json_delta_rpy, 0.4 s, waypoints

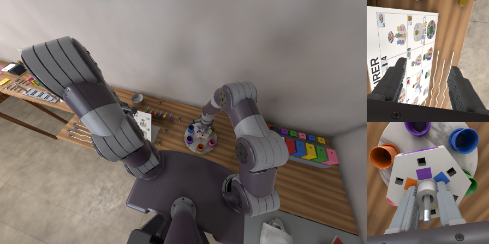R 399 -6 163, 0 0 -100, 77 63 0, 29. L 235 413 328, 0 0 -100, -100 8 0, 62. Base. Camera 4 21 920, 47 14 -87, 29 -96 0

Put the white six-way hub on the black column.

{"right": {"position": {"x": 1.7, "y": 0.0, "z": -8.3}, "rotation": {"roll": -0.1, "pitch": 0.0, "yaw": 0.0}, "grip": 0.54}, "left": {"position": {"x": 0.7, "y": 0.1, "z": -0.2}}}
